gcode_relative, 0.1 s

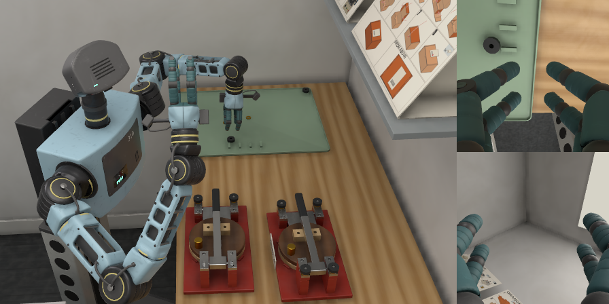R 349 -66 680, -26 61 75, 29 -70 66, 99, tips 19 -58 131, 19 58 131, -19 58 131, -19 -58 131. L 261 485 138, -4 -8 -100, 45 -89 5, 25, tips 19 21 131, 19 -21 131, -19 -21 131, -19 21 131. Base. Camera 806 -1008 1282, -27 73 -63, 94 35 0

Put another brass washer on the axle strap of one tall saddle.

T2 G91 G1 X-13.6 Y22.2 Z-0.3 A-0.1 B0.5 C4.3 S25.8
